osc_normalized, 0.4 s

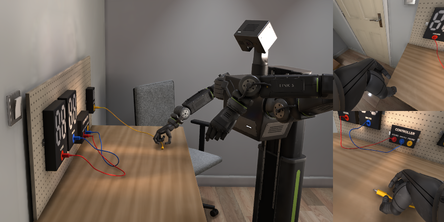R 279 -425 18, 21 42 -88, 90 -43 1, 13, tips 14 21 90, 14 57 91, 5 36 63, -9 34 56, -18 33 50. L 419 233 281, 1 -55 -84, -87 -41 26, 13, tips 12 -21 104, 13 -57 105, 6 -36 62, -8 -34 55, -18 -32 50. Base. Camera 1065 1226 654, -42 -87 -24, -90 43 3

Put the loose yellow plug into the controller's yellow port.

[0.024, 0.043, -0.090, 0.000, 0.000, 0.000, 0.67, 0.000, 0.000, 0.000, 0.000, 0.000, 0.000, 0.000, 0.000, 0.000, 0.000, 0.000, 0.000, 0.000, 0.000, 0.000, 0.000, 0.000, 0.000, 0.000, 0.000, 0.000, 0.69, 0.000, 0.000, 0.000, 0.000, 0.000, 0.000, 0.000, 0.000, 0.000, 0.000, 0.000, 0.000, 0.000, 0.000, 0.000, 0.000, 0.000, 0.000]
